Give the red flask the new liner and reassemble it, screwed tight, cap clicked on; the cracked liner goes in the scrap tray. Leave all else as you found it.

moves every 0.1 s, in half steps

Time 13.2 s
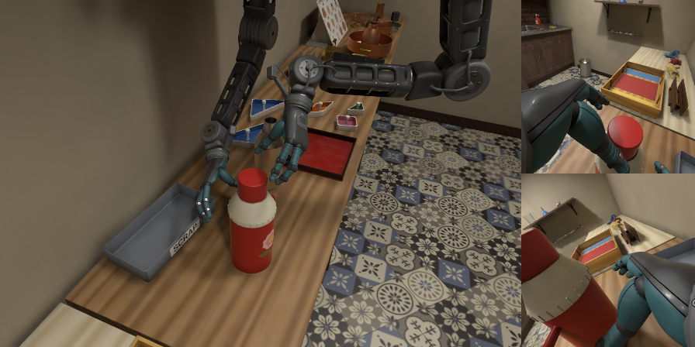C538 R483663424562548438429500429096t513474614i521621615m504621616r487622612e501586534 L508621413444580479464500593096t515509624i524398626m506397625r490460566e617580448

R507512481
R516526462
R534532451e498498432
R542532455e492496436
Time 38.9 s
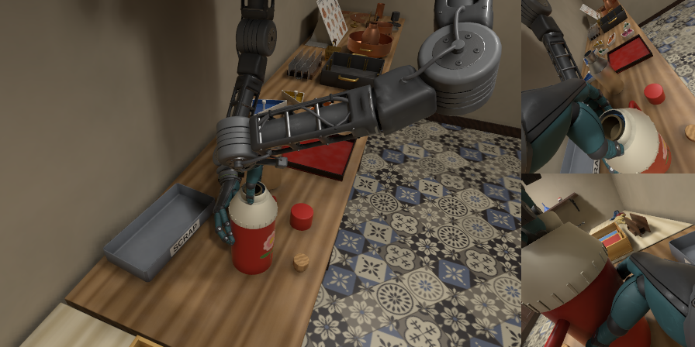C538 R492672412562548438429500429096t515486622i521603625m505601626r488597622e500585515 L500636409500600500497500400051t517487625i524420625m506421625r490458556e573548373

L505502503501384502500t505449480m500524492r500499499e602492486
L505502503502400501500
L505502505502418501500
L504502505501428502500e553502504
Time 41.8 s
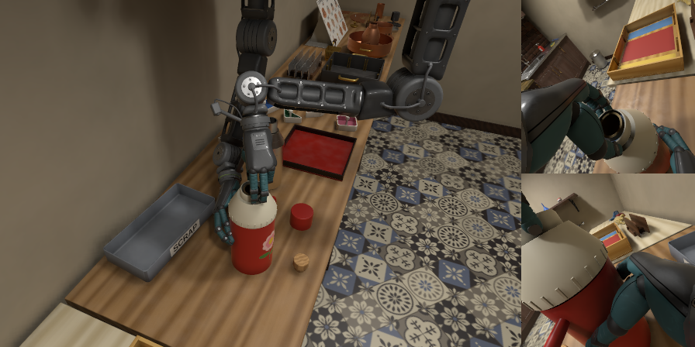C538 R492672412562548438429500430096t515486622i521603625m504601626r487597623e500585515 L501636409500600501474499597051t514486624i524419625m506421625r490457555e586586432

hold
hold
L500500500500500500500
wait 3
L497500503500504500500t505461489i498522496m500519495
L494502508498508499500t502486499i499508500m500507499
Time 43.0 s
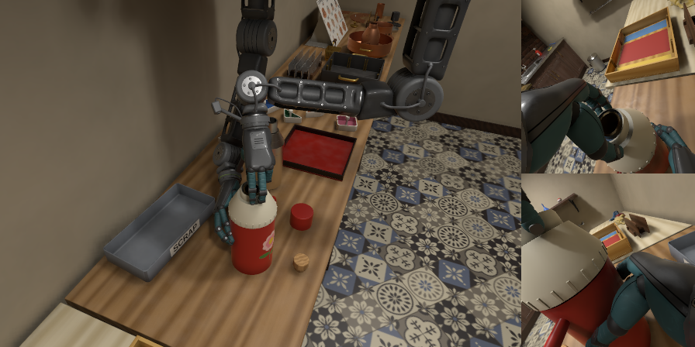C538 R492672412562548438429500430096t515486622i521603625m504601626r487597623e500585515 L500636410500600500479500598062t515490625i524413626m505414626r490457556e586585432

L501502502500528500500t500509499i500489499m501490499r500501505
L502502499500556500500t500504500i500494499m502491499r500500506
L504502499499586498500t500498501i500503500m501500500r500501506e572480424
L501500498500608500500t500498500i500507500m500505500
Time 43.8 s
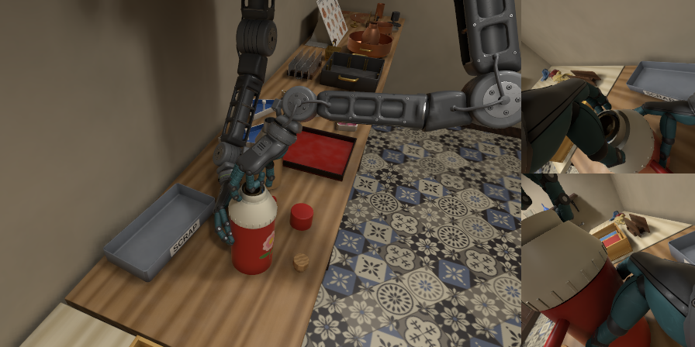C538 R492672412562548438429500430096t515486622i521603625m504601626r487597623e500585515 L500636410500600499590500544070t515496624i524411625m506411625r490460566e608572400

L501498498502610499500
L499498496502602499500e474416399
L501500496502590499500
L498498492500578500500
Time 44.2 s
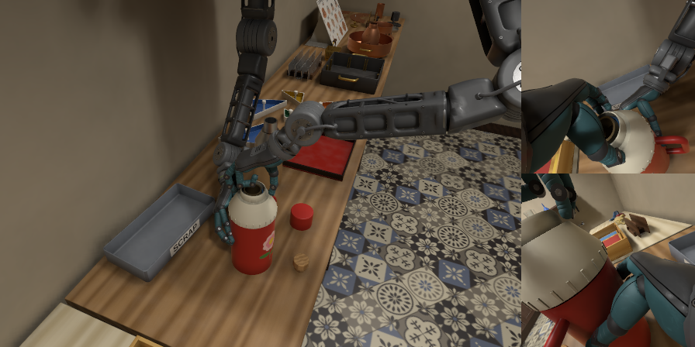C538 R492672412562548438429500430096t515486622i521603625m504601626r487597623e500584515 L501636410501600499597499475069t515495624i524411625m506411625r490460566e604556380

L498498494500572500500
L499498496502570499500
L499500496502572499500
L498500499500574500500
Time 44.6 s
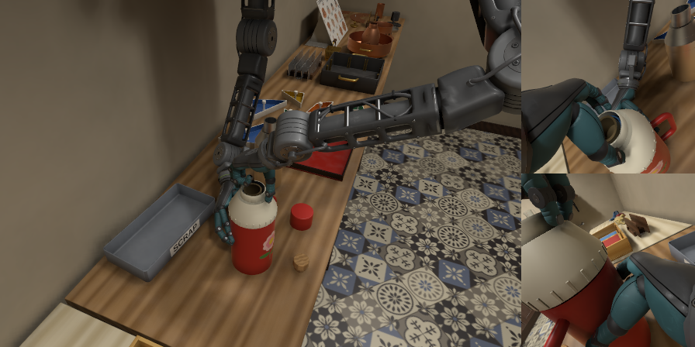C538 R492672412562548438429500430096t515486622i521603625m504601626r487597623e500584515 L501636410500600500571500430069t515495624i524411625m506411625r490460566e593546371

L498498499500576500500e442496493
L498498501499592498500
Rt498546501r501492501 L498498501499608498500
L499498502499618498500
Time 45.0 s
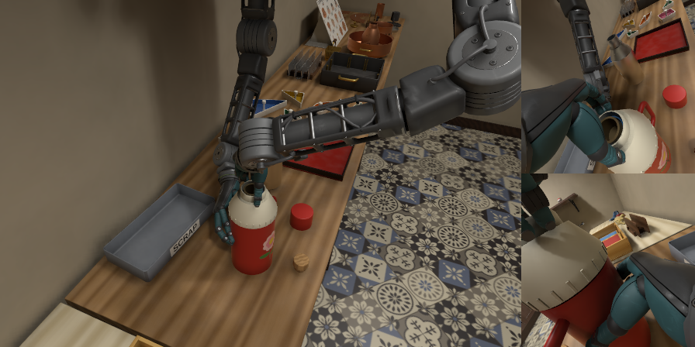C538 R492672412562548438429500430096t515486622i521603625m504601626r488597623e500585515 L500636410500600500510500401069t515495624i524411625m506411625r490460566e579546371

L500498500499620498500e391498520
L498500501499620498500
L498500501499620498500
L500500500498620499500e407486532
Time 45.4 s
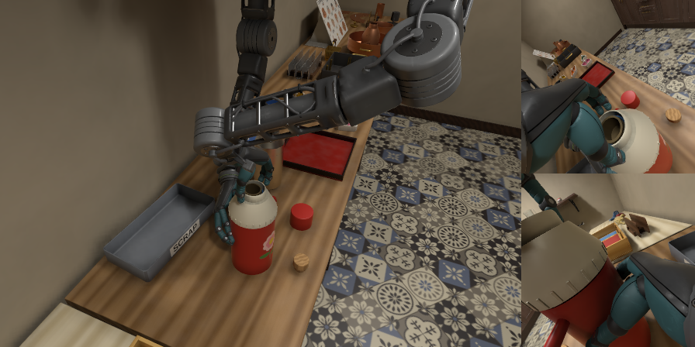C538 R492672412562548438429500430096t515486622i521603625m504601626r488597623e500585515 L500636410499600501431500428069t515495624i524411625m506411625r490460566e558546376

L499500498496618499500
L499500498496606499500e432476525
L500500500497586497500
L499500498498552499500
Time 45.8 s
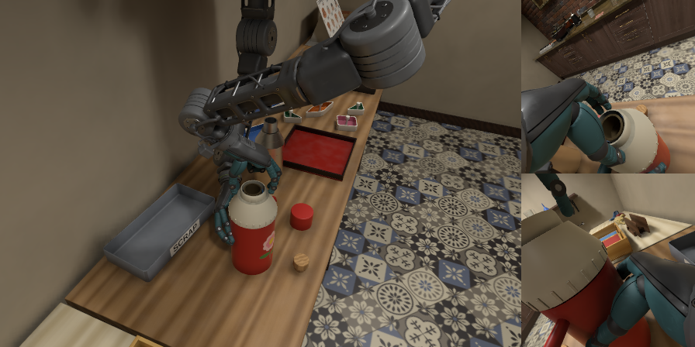C538 R492672412562548438429500430096t515486622i521603625m504601626r488597623e500584515 L500636410500600500401500489069t515495624i524411625m506411625r490460566e545541381

Le487492504
L502500499500504500500
hold
hold
Lt500495500i500506500m500505500
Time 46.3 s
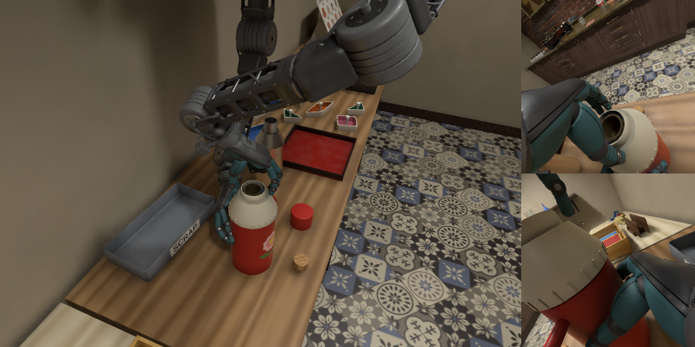C538 R492672412562548438429500430096t515486622i521603625m504601626r488597623e500584515 L500636410500600500400500493069t515495624i524411625m506411625r490460566e543540382

hold
Lt500495500i500506500m500505500
Lt500496500i500504500m500505500
Lt500496500m500505500
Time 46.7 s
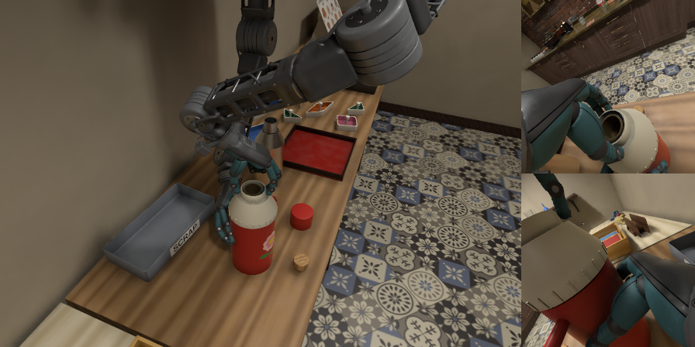C538 R492672412562548438429500430096t515486622i521603625m504601626r488597623e500584515 L500636410500600500400500493058t515490624i524418625m506417625r490460566e543540382

Lt500493500i499504500m500502500
Lt502475496i499513499m500510498r500500498
Lt503460490i498521497m500517496r500500497
L500500500500496500500t503463490
L500500500500472500500t503467492i498520497r500500497
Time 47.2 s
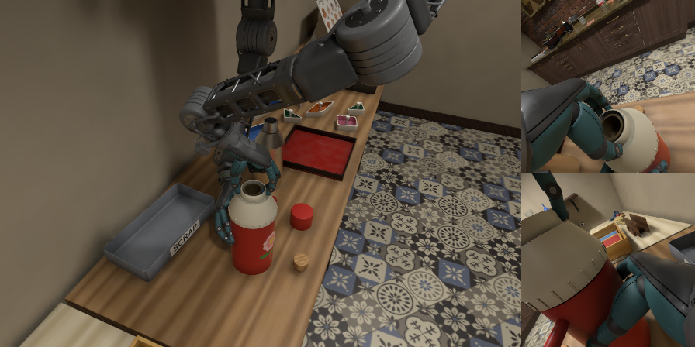C538 R492672412562548438429500430096t515486622i521603625m504601626r488597623e500584515 L500636410500600500400500492052t514486624i524419625m506420625r490460563e543540382

L500500500500440500500t503474495i499516498m500512497r500500497
L500500500501410502500t502482498i499512499m500509499
L502500499501392502500t502487498i499509499m500506499r500500497e564514470
L502500499501384502500t502490499i498507500m500504500
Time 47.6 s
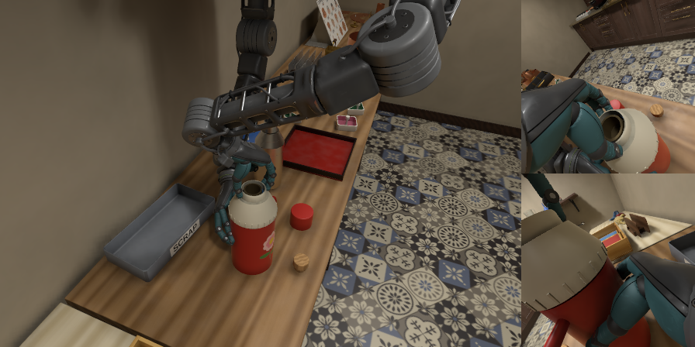C538 R492672412562548438429500429096t515486622i521603625m504601626r488597623e500584515 L500636410500600500415500447053t514487625i525419625m506420625r490460561e552543378

L500500500502382501500t502492500i499506500m500503500r500499497
L502500499502380501500t502493500i499505500m500502500e601506468
L502500499501380502500t502492500r500498499
L502500499501380502500t503487499i499506499m500504499
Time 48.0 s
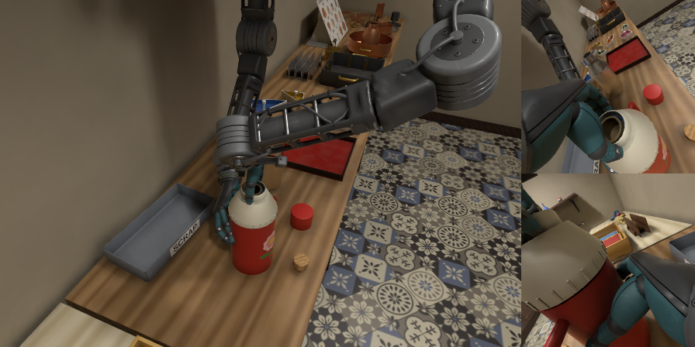C538 R492672412562548438429500429096t515486622i521603625m504601626r488597623e500585515 L500636409500600499496500400054t514489625i524420626m506420625r490458557e572545371

L502502501501382502500t503483498i499508499m500506499e600490485
L502500501501396502500i499509499r500499499
L503500503501414502500
L504502505501422502500t503486499i499508500e563516511
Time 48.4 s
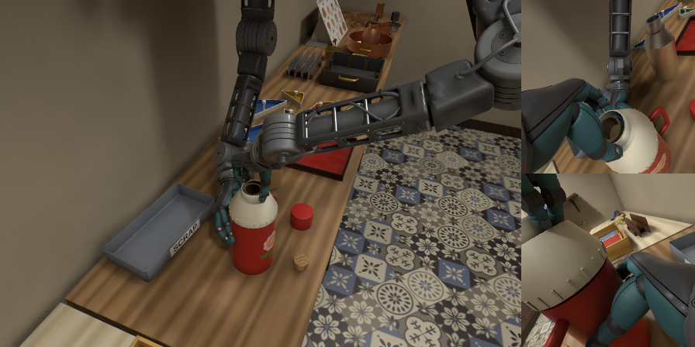C538 R492672412562548438429500429096t515486622i521603625m504601626r488597623e500584515 L500635409501600500565499424053t514488624i524420625m506420625r490457557e588543369

L502500508501426504500t503487499m500505499e574544533
L502500508501426502500t504488499i499507499e574560550
L502502506500426500500m500504499e563560555
L502502506500420500500
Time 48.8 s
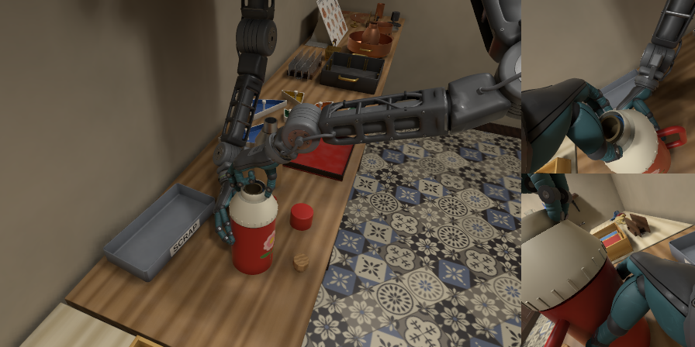C538 R492672412562548438429500429096t515486622i521603625m505601626r488597623e500584515 L500635409501600500595499469054t514488624i524420625m506420625r490457556e602553377

L502502508501414502500
L500502508499406502500t505486499i499508500m500505499
L500500506498394501500t505485499m500506499
L498500507498384501500i499509499m500507499e490586621
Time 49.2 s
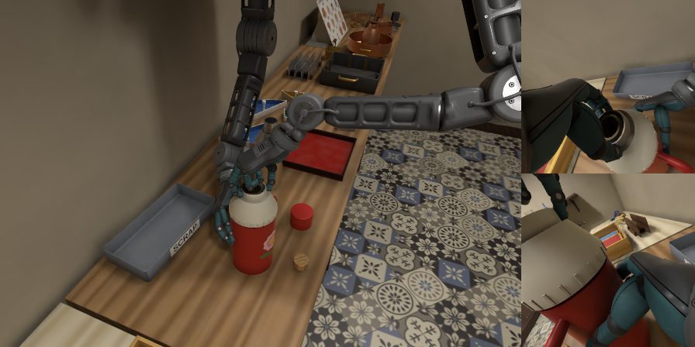C538 R492672412562548438429500429096t515486622i521603625m505601626r488597623e500585515 L500635409500600501593499536054t514488624i524419626m506419625r490457556e609568395

L498500507498380501500t505485498
L498500507498380501500e442570626
L498500507498380501500
L498498507500384500500t504487499e411542604
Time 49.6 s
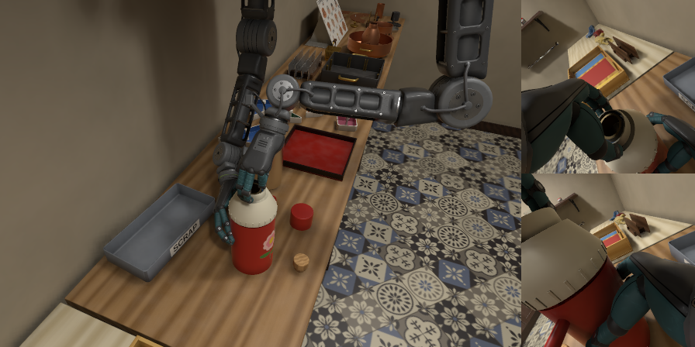C538 R492672412562548438429500429096t515486622i521603625m505601626r488597623e500584515 L501635409500600501533500594053t515487624i524419625m506419625r490457556e600582420

L498498507500398500500m500506499e411524577
L497498505499420498500t504488499
L498498507499454498500t503488499
hold
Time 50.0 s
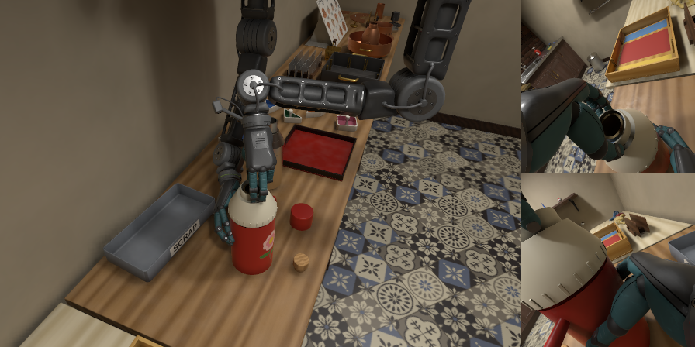C538 R492672412562548438429500429096t515486622i521603625m505601626r488597623e500584515 L501635409500600500476499597054t516487624i524418625m506419625r490457556e586585432

Rt499546501i501470504r500493501
hold
Lt501491499i500507499m500504499
L497498505500504500500t500497500i500502500m500501500
